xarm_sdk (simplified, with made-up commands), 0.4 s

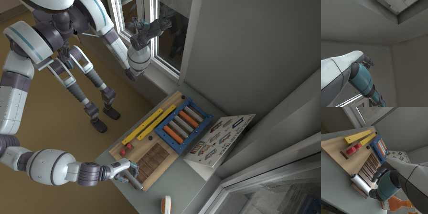R 816 -318 896, 46 -5 -88, 10 99 0, 25, tips 21 35 153, 30 80 155, 6 80 155. L 584 126 1449, 18 -66 73, -78 -55 -30, 119, tips 21 14 152, 30 -130 154, 6 -130 154. Base. Camera 1028 -362 1937, -29 39 -87, 78 62 2
right.set_servo_cartesian([815.6, -318.0, 896.0, 179.8, 27.8, 174.0])
right.set_gripper_position(182)
right.move_thumb(21.1, 34.5, 153.3)
right.move_index(29.5, 80.3, 154.6)
right.move_middle(5.5, 80.4, 154.8)
left.set_servo_cartesian([584.0, 125.6, 1449.5, -22.5, -37.8, 139.7])
left.set_gripper_position(850)
left.move_thumb(21.4, 13.5, 151.9)
left.move_index(29.9, -129.6, 153.6)
left.move_middle(5.8, -130.1, 154.5)
base.move(0.0, 0.0, 0.0)

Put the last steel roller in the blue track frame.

right.set_servo_cartesian([815.8, -320.5, 886.2, 180.0, 27.7, 174.0])
right.set_gripper_position(180)
right.move_thumb(21.1, 34.0, 153.2)
right.move_index(29.5, 80.0, 154.6)
right.move_middle(5.6, 80.5, 154.7)
left.set_servo_cartesian([584.7, 126.2, 1449.1, -22.4, -37.8, 139.7])
left.move_thumb(21.3, 13.5, 151.9)
left.move_index(29.9, -129.5, 153.6)
left.move_middle(5.8, -130.0, 154.5)
base.move(0.0, 0.2, 0.0)
